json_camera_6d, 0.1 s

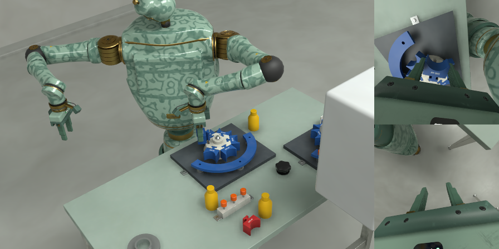R -479 34 1866, 8 80 59, -19 60 -78, 47. L 50 38 1863, 9 80 60, -10 -59 80, 54. Base. Camera 1244, -8 -80 -59
{"right": {"position": [-0.479, 0.034, 1.866], "rotation": [0.978, 0.049, -0.201, -0.190, 0.596, -0.780], "gripper": 0.047}, "left": {"position": [0.050, 0.038, 1.863], "rotation": [-0.991, 0.129, -0.028, -0.099, -0.589, 0.802], "gripper": 0.054}, "base": [0.000, 0.000, 0.000]}

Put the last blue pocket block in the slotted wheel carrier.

{"right": {"position": [-0.479, 0.033, 1.866], "rotation": [0.978, 0.049, -0.201, -0.190, 0.595, -0.781], "gripper": 0.047}, "left": {"position": [0.050, 0.043, 1.867], "rotation": [-0.991, 0.127, -0.030, -0.100, -0.588, 0.802], "gripper": 0.044}, "base": [0.000, 0.000, 0.000]}
